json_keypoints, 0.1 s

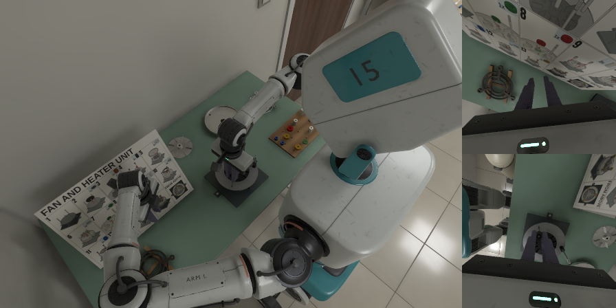R 354 90 974, 0 0 -100, 100 9 0, 14. L 459 363 910, 0 0 -100, 56 -83 0, 26. Camera 59 388 1809, 37 -37 -85, -71 -71 0
{"right": {"points": [354.1, 90.8, 1093.7, 336.8, 88.8, 973.7, 371.0, 92.0, 973.6]}, "left": {"points": [459.2, 363.0, 1029.9, 472.0, 344.1, 909.9, 446.1, 382.1, 909.9]}}

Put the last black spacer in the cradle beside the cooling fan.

{"right": {"points": [353.9, 90.5, 1064.7, 343.8, 89.4, 944.7, 364.0, 91.3, 944.7]}, "left": {"points": [459.5, 363.1, 1029.8, 472.2, 344.1, 909.8, 446.4, 382.2, 909.8]}}
